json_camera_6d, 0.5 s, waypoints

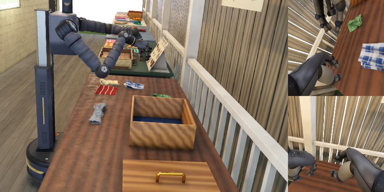R 14 -324 2176, 28 60 75, 96 -22 -19, 23, tips 15 28 124, 24 65 126, 6 66 125, -10 40 66, -22 39 60. L 2 -287 2321, 1 89 46, -80 -28 54, 21, tips 15 -29 124, 24 -65 126, 6 -65 125, -10 -40 66, -21 -39 59. Base. Camera 686, 8 -94 -33
{"right": {"position": [0.014, -0.324, 2.176], "rotation": [-0.048, -0.769, 0.638, 0.958, -0.215, -0.188], "gripper": 0.023, "thumb": [0.015, 0.028, 0.124], "index": [0.024, 0.065, 0.126], "middle": [0.006, 0.066, 0.125], "ring": [-0.010, 0.040, 0.066], "little": [-0.022, 0.039, 0.060]}, "left": {"position": [0.002, -0.287, 2.321], "rotation": [-0.604, 0.373, -0.704, -0.797, -0.277, 0.537], "gripper": 0.021, "thumb": [0.015, -0.029, 0.124], "index": [0.024, -0.065, 0.126], "middle": [0.006, -0.065, 0.125], "ring": [-0.010, -0.040, 0.066], "little": [-0.021, -0.039, 0.059]}, "base": [0.000, 0.000, 0.000]}

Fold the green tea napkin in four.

{"right": {"position": [0.037, -0.279, 2.137], "rotation": [0.041, -0.695, 0.718, 0.973, -0.134, -0.186], "gripper": 0.031, "thumb": [0.015, 0.024, 0.124], "index": [0.024, 0.070, 0.125], "middle": [0.006, 0.070, 0.125], "ring": [-0.010, 0.040, 0.066], "little": [-0.021, 0.039, 0.059]}, "left": {"position": [0.002, -0.287, 2.320], "rotation": [-0.604, 0.373, -0.704, -0.797, -0.277, 0.537], "gripper": 0.021, "thumb": [0.016, -0.028, 0.124], "index": [0.024, -0.064, 0.125], "middle": [0.006, -0.066, 0.125], "ring": [-0.010, -0.040, 0.066], "little": [-0.021, -0.039, 0.058]}, "base": [0.000, 0.000, 0.000]}
